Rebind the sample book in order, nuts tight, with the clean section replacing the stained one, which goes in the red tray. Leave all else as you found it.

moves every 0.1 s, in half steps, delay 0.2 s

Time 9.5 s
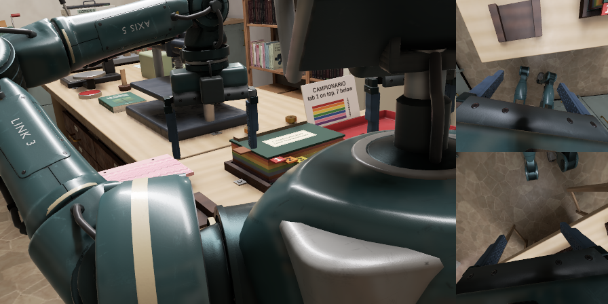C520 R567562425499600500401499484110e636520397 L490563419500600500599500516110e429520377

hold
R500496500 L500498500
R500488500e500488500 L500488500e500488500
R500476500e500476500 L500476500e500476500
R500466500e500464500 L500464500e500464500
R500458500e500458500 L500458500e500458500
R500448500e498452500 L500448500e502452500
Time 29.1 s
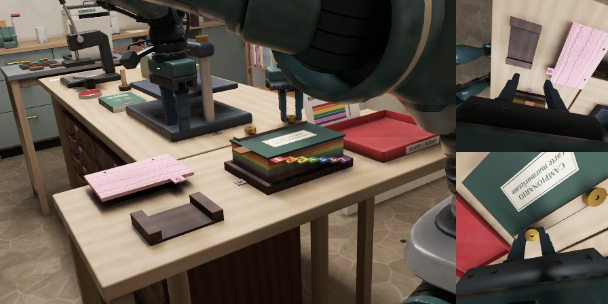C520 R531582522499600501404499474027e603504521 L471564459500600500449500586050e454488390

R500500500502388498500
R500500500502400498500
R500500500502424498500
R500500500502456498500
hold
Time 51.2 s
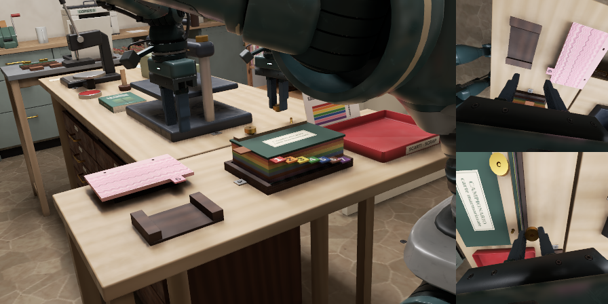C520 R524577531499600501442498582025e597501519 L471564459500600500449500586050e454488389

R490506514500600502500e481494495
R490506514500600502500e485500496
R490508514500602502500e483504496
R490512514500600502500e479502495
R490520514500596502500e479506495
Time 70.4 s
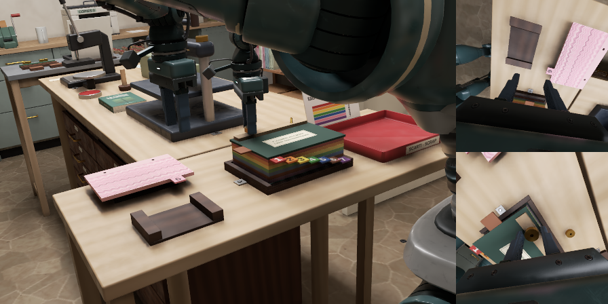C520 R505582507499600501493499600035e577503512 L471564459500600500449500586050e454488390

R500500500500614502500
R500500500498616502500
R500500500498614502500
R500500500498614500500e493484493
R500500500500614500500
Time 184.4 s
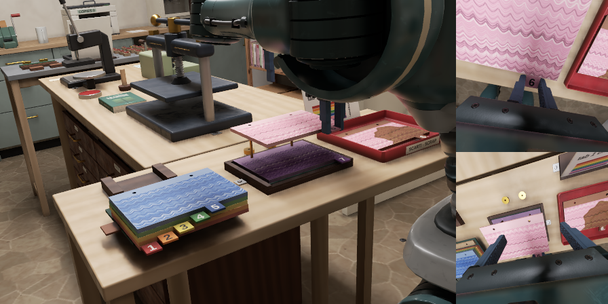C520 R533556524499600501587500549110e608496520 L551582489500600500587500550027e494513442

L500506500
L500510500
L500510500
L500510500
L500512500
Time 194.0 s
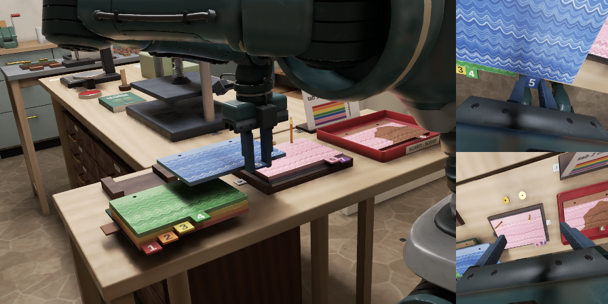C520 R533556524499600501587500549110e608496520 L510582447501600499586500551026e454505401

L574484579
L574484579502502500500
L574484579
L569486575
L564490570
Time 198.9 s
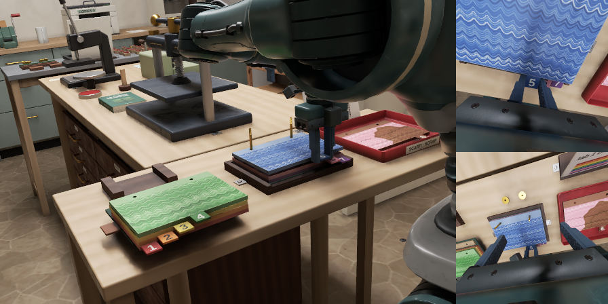C520 R533556524499600501587500549110e608496520 L544597485501600500587499550026e489519439

hold
L500498500
hold
hold
hold
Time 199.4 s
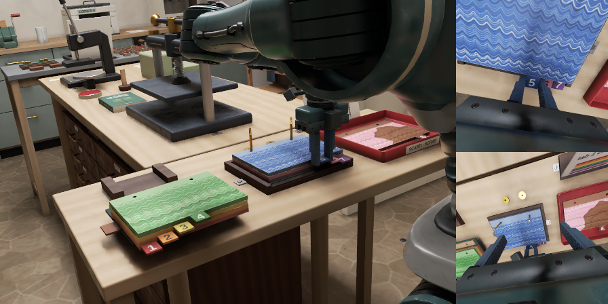C520 R533556524499600501587500549110e608496520 L544598485500600500587500550026e490519439

hold
hold
L500500500500500500514
hold
hold
hold
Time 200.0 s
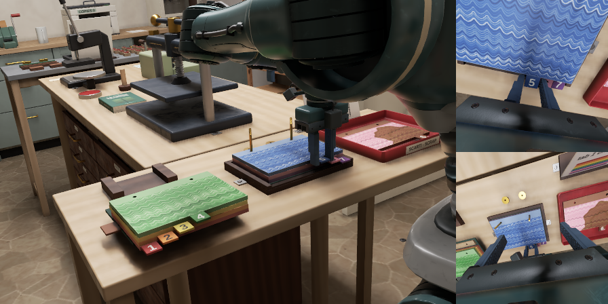C520 R533556524499600501587500549110e608496520 L544598485500600500587500550036e490519439

L500492500
L497478496
L484466484
L462460461
L441464442
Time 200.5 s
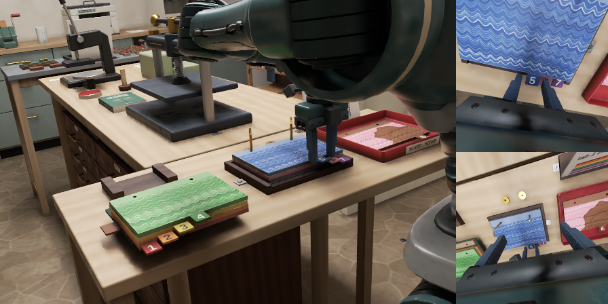C520 R533556524499600501587500549110e608496520 L544595484500600500587500550040e489518439

L429478429
L427488425
L427492423
L425492424
L425494424498498500500
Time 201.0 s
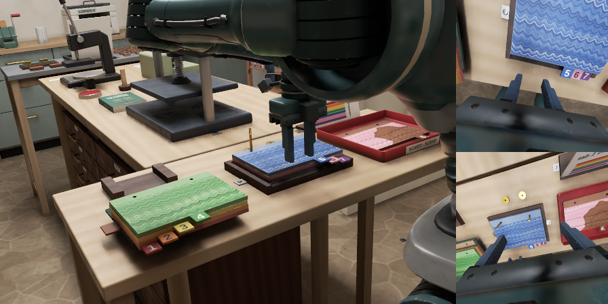C520 R533556524499600501587500549110e608496520 L528588468501600501587499550040e472511427

L425492424
L425492424
L425492424e456482401
L425492424e461482392
L427492423e468486385
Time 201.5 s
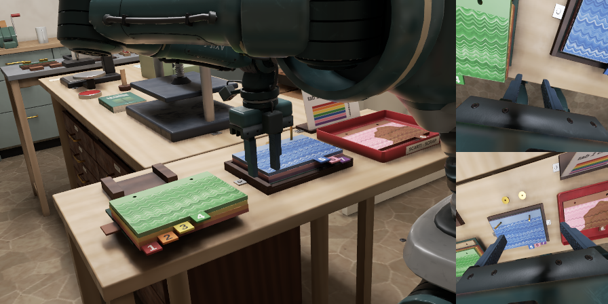C520 R533556524499600501587500549110e608496520 L509586448501600500586499551040e455508404

L424492422e477490378
L425494424498498500500
L427492427
L439494436
L457496453
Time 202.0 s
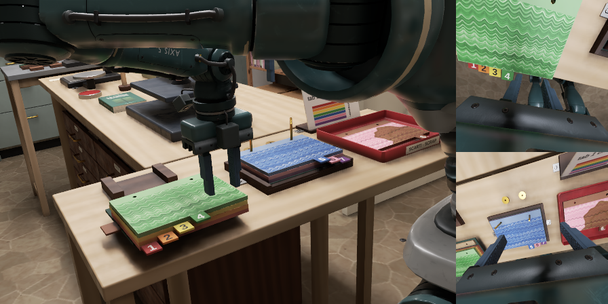C520 R533556524499600501587500549110e608496520 L490584428501600500586499551040e448505373

L476498475
L491498491
hold
hold
L500500500
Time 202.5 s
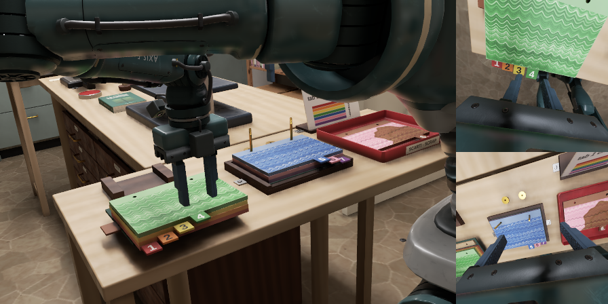C520 R533556524499600501587500549110e608496520 L482583420501600500586499551040e450506355

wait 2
L498512500
L498524500500498502500
L500536502
L500540502
L500534500
L500526500
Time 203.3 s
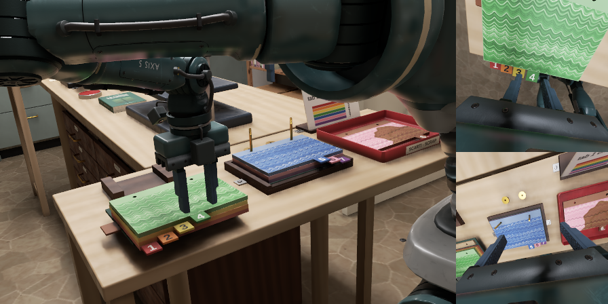C520 R533556524499600501587500549110e608496520 L482587420500600500585500552040e449507357

Le499496506
L500504500
hold
hold
L500500500500500500460
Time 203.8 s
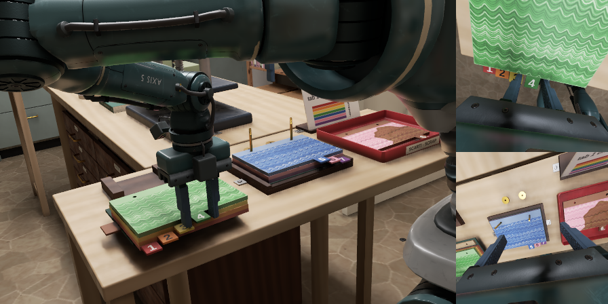C520 R533556524499600501587500549110e608496520 L482593420500600500585500552040e449508359

hold
hold
hold
hold
hold
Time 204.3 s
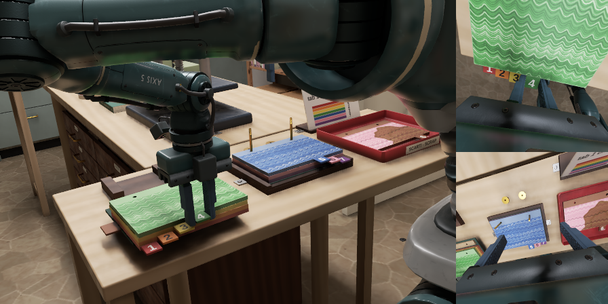C520 R533556524499600501587500549110e608496520 L482593420500600500585500552027e449508359

L505486505
L514472514
L534464540
L555464563
L569472577
L574478581502502500500
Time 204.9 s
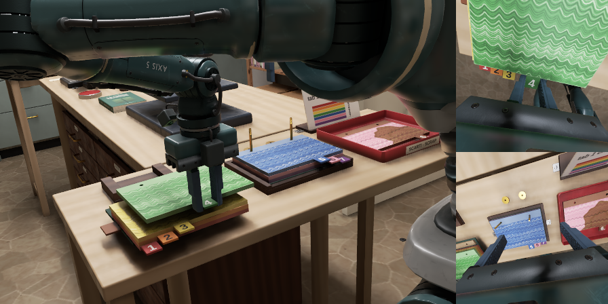C520 R533556524499600501587500549110e608496520 L487587425500600499585500552026e448507364

L576480580e523490622
L576480580e530490615
L576480582e538490610
L576480582502502500500
L574482581
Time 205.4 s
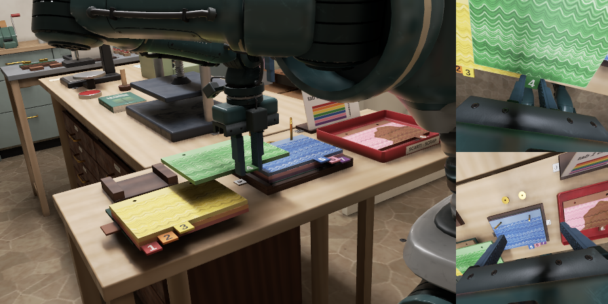C520 R533556524499600501587500549110e608496520 L505582446500600499586500552026e452504395

L574482579
L574480579
L574480579502502500500
L571484575
L564490568
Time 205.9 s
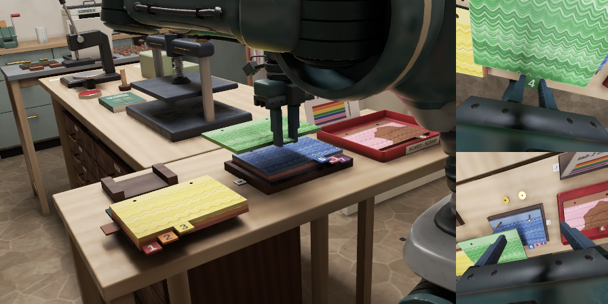C520 R533556524499600501587500549110e608496520 L525577467500600499586501551026e466504420

L547498550
L529508532
L515516518
L507520509
L503514504502500500500
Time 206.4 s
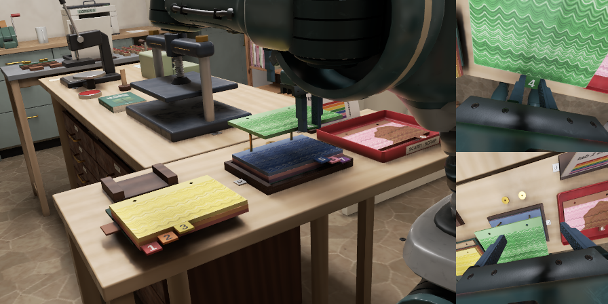C520 R533556524499600501587500549110e608496520 L537577480500600499587500550026e480506434

hold
hold
L500498500
hold
hold
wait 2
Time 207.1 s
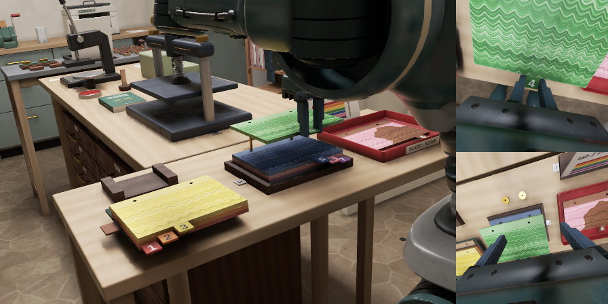C520 R533556524499600501587500549110e608496520 L538580481501600500587500550026e481508435

hold
L498500502
L498504502
L500508502
L500510500
L500510500
L500510500
L500510502
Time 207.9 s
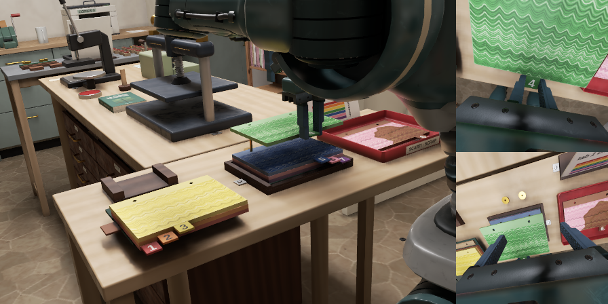C520 R533556524499600501587500549110e608496520 L538581481500600499587500550026e482509435

L500510502
L500510502
L500510500
L500512500
L500512500
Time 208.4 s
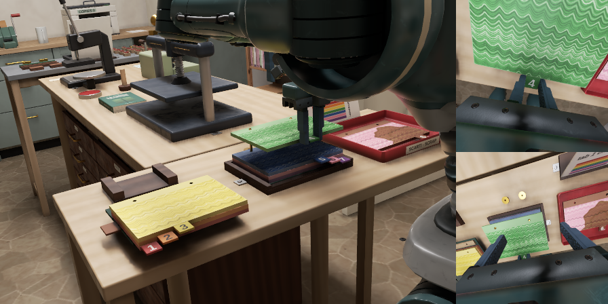C520 R533556524499600501587500549110e608496520 L538584482501600500587500550026e482510435

L500510500
L500510500
L500510500
L500510500
L500510500
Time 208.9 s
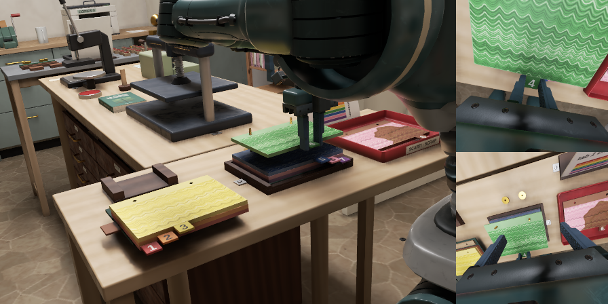C520 R533556524499600501587500549110e608496520 L538588481501600499587500550026e482512435

L500510500
L500510500
L498510500
L498510500
L500510500502500502500
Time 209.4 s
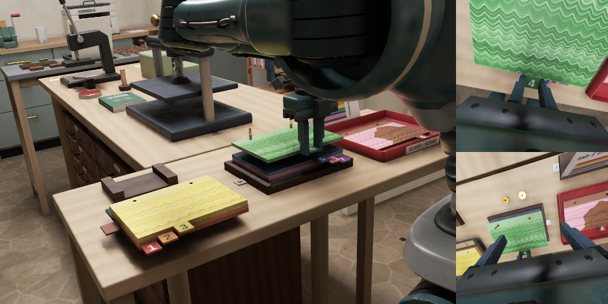C520 R533556524499600501587500549110e608496520 L538590481501600500587500550026e483514435

L500510500
L500510502
L500510502
L500510500
L500512500
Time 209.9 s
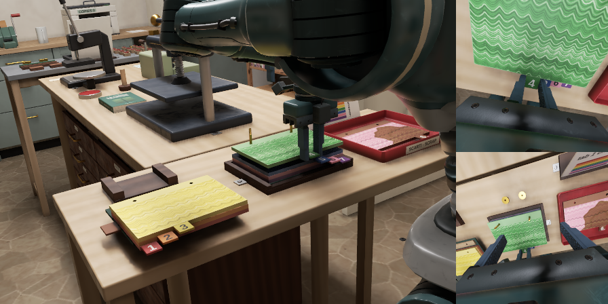C520 R533556524499600501587500549110e608496520 L538593482500600500587500550026e483515435

L500512500
L500510500
hold
L500498500
hold
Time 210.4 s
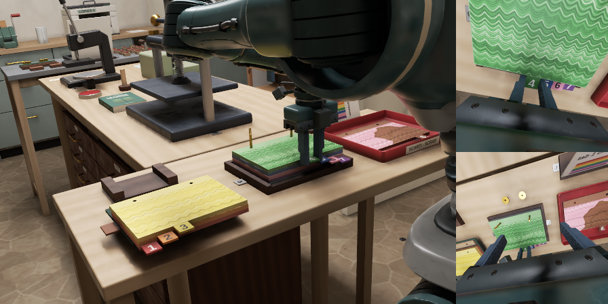C520 R533556524499600501587500549110e608496520 L538596481500600500587500550026e484517436

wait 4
L500500500500500500514
hold
hold
hold
L498494498
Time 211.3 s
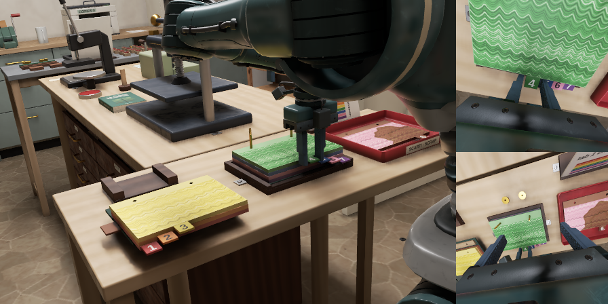C520 R533556524499600501587500549110e608496520 L538596481500600500587500550039e483517436

L495480497
L486468486
L465462465
L444466443
L432480431
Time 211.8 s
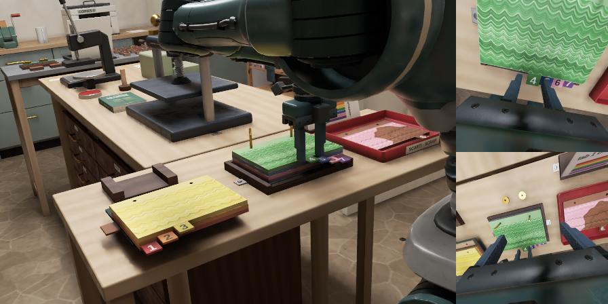C520 R533556524499600501587500549110e608496520 L537592480500600500587500550040e481514434

L427492425
L427498423500498500500
L425498424
L425498424
L425496424
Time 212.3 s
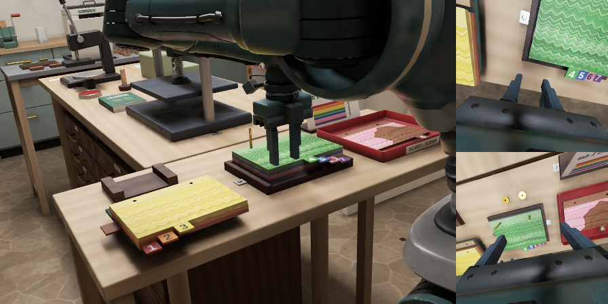C520 R533556524499600501587500549110e608496520 L520587463500600501586499550040e464509418

L425496424498498500500e456486399
L424496422e465486396
L426498421e473490391
L426496421e480490384
L425496424498498502500
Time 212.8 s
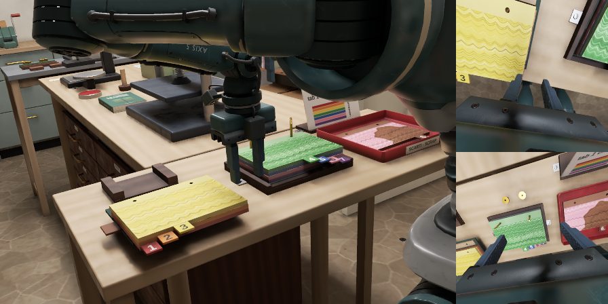C520 R533556524499600501587500549110e608496520 L501586443501600501586499551040e451506391

L425496424
L429498425
L438498434498500500500
L455498454
L474498473
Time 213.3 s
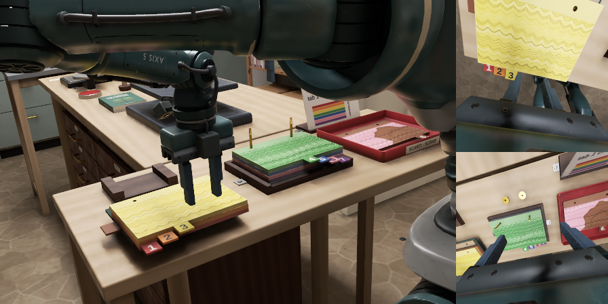C520 R533556524499600501587500549110e608496520 L482585423500600501585499552040e449505359

L488498490
L497500496
hold
hold
hold
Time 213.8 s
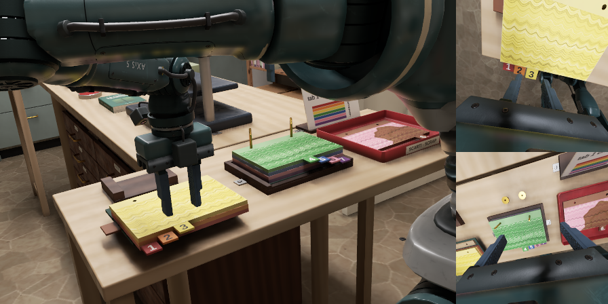C520 R533556524499600501587500549110e608496520 L475585416500600500585500552040e451506349

L500512500
L500524500
L498534500
L498538498
L498534500
L500524500
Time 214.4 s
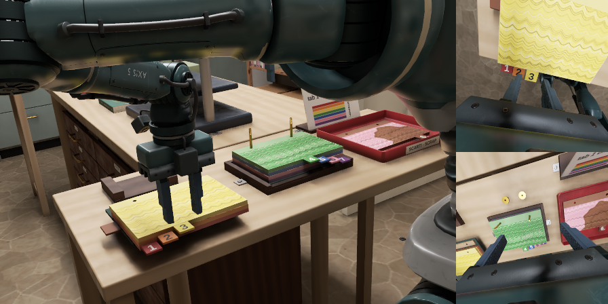C520 R533556524499600501587500549110e608496520 L475589416500600500585500552040e451508350

L500514500
hold
L500500500
L500500500500500500460
hold
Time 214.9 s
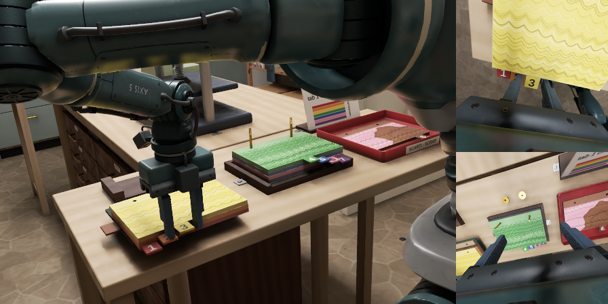C520 R533556524499600501587500549110e608496520 L475595416500600500585500552040e450509352

hold
hold
hold
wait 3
L505484505
L512470512e497482510
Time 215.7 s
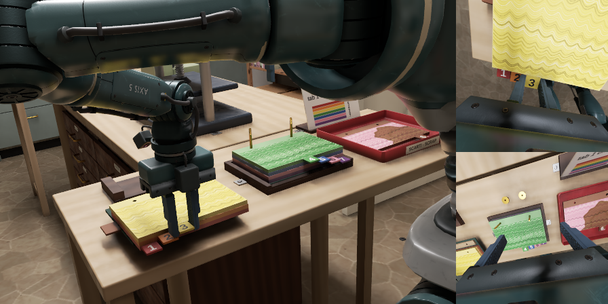C520 R533556524499600501587500549110e608496520 L475595416500600500585500552027e450509352

L532460538
L555460561
L569468577502502500500
L574474583e499484619
L576478582
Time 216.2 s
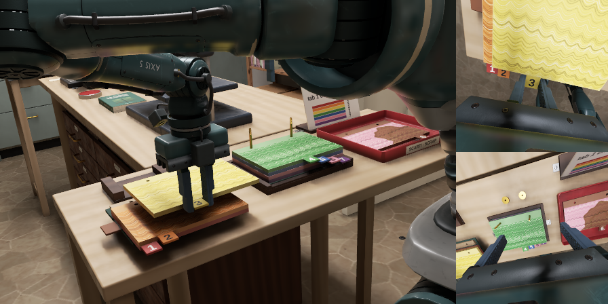C520 R533556524499600501587500549110e608496520 L483587424500600499585500552026e449506361

L576478582
L578480582502502498500
L576480582
L576478582504502499500e543492603
L576478582e548490596
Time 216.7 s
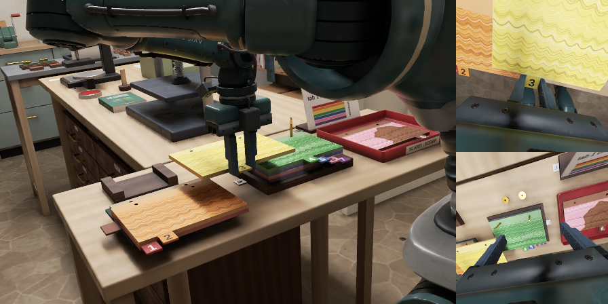C520 R533556524499600501587500549110e608496520 L503582445501600499586500551026e451503392

L574478581e553494590
L574480581502502500500e558498585
L571484577e561498576
L564488570
L548496552
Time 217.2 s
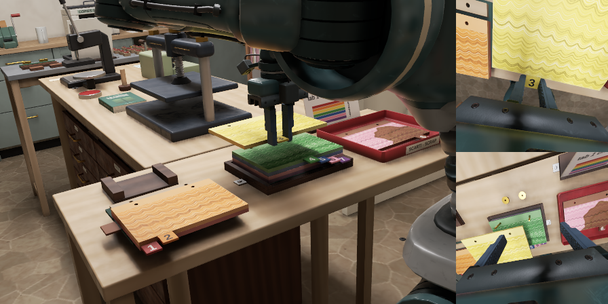C520 R533556524499600501587500549110e608496520 L522577467500600499587500550026e465502418

L531506534
L517516518
L507520509
L503514504
hold
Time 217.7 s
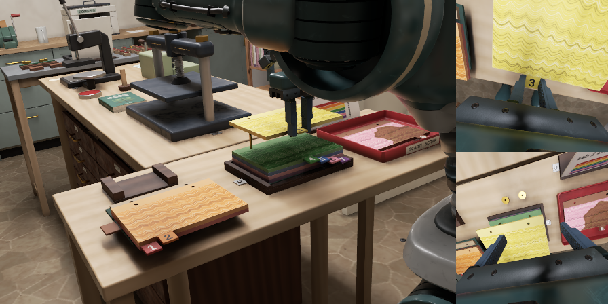C520 R533556524499600501587500549110e608496520 L531578477500600500587500550026e476504430

hold
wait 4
L498502500
L498506500
L500510500
L502510500
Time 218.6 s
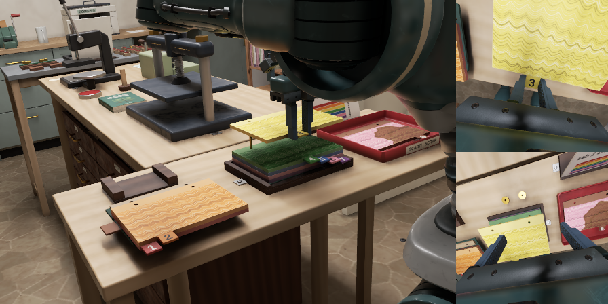C520 R533556524499600501587500549110e608496520 L531580477500600500587500550026e476505430

L502510500
L500510500
L500510500
L500510502
L500510502
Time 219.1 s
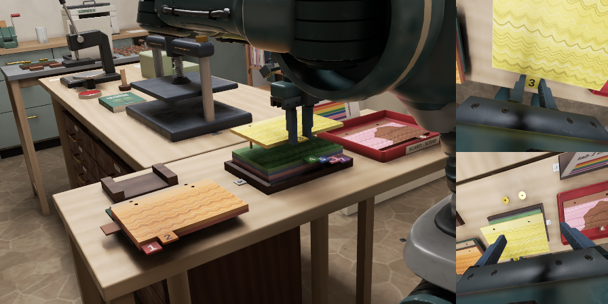C520 R533556524499600501587500549110e608496520 L531583477500600500587500550026e476507431

L498510500
L498510500
L500510500
L500510500
L500496500
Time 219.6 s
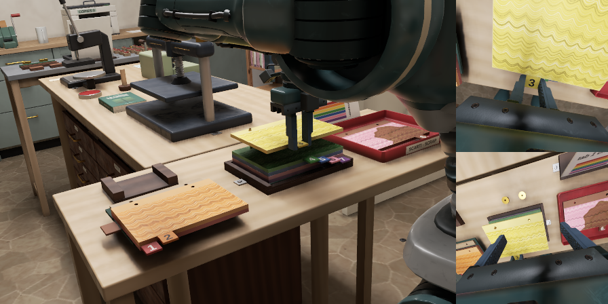C520 R533556524499600501587500549110e608496520 L531585477500600500587500550026e476508431

hold
hold
L500500500
hold
hold
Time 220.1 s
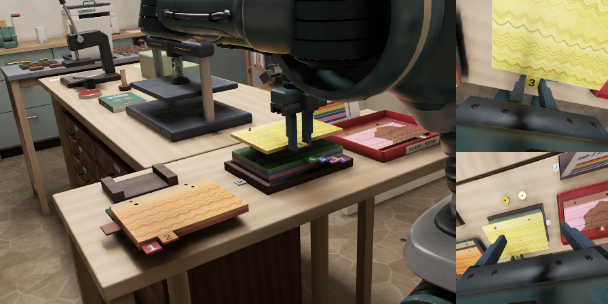C520 R533556524499600501587500549110e608496520 L531586477500600500587500550026e476509431

hold
L502496500
hold
L500502500
L500508500
L500510500
L500510500
L500510500
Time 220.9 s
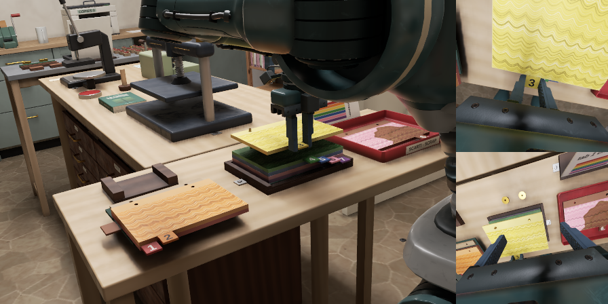C520 R533556524499600501587500549110e608496520 L531586477500600500587500550026e477509431

L500510500
L500510502
L500510502
L500510500
L500510500
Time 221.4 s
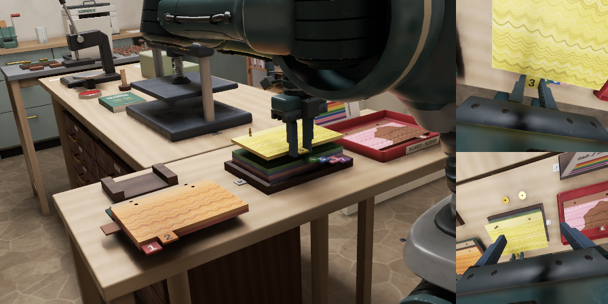C520 R533556524499600501587500549110e608496520 L532589477500600500587500550026e477511431

L498510500
L500508500
L500508500
L500508500
L500510502
